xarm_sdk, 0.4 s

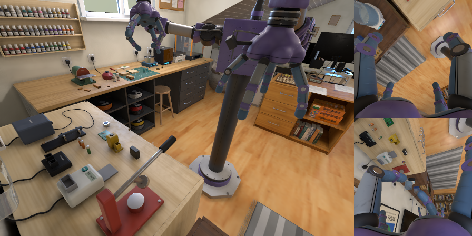R 496 -476 478, 35 18 -92, -3 98 18, 47, tips 0 -35 168, 145 0 158, 0 31 162, -145 0 158. L 737 -31 419, 0 0 -100, -37 -93 0, 195, tips 0 110 179, 110 0 179, 0 -110 179, -110 0 179. Camera 1202 -144 604, -82 -20 -53, -27 96 6
right.set_servo_cartesian([496.0, -476.3, 478.2, 168.7, 20.3, 178.0])
right.set_gripper_position(205)
right.move_thumb(0.0, -35.4, 168.4)
right.move_index(144.8, 0.0, 158.0)
right.move_middle(0.0, 31.3, 162.5)
right.move_ring(-144.8, 0.0, 158.0)
left.set_servo_cartesian([736.7, -31.2, 418.9, -180.0, 0.0, -21.7])
left.set_gripper_position(850)
left.move_thumb(0.0, 109.8, 178.8)
left.move_index(109.9, 0.0, 178.8)
left.move_middle(0.0, -109.9, 178.8)
left.move_ring(-109.9, 0.0, 178.8)

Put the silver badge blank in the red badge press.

right.set_servo_cartesian([552.5, -512.8, 462.9, 168.4, 28.5, 184.2])
right.set_gripper_position(204)
right.move_thumb(0.0, -34.1, 164.8)
right.move_index(145.6, 0.0, 157.8)
right.move_middle(0.0, 32.9, 163.0)
right.move_ring(-145.6, 0.0, 157.8)
left.set_servo_cartesian([736.6, -30.9, 418.8, -180.0, 0.0, -21.7])
